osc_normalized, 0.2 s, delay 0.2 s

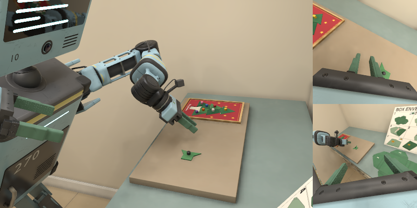R 352 -169 297, 58 64 -50, 73 -68 -3, 110. L 513 283 83, 68 24 -69, 34 -94 0, 28. Base. Camera 727 -542 522, -35 85 -38, 93 36 -5

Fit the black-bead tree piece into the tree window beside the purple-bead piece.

[0.000, 0.000, 0.000, 0.000, 0.000, 0.000, -1.00, -0.043, -0.225, -0.025, 0.017, -0.015, 0.203, 0.49, 0.000, 0.000, 0.000]
